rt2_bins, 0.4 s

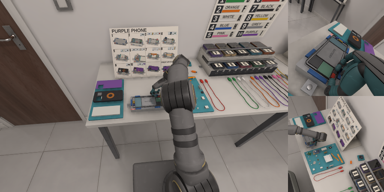R 483 31 25, -22 -2 -98, 4 100 -3, 12, tips 15 21 90, 15 55 92, 6 36 61. Base. Head -5 48. Camera 18 152 556, 67 -6 -74, -9 -100 0

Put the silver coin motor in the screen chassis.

0 129 128 132 128 128 128 227 128 132 128 128 127 128 128 128 129 128 128 128 128 128
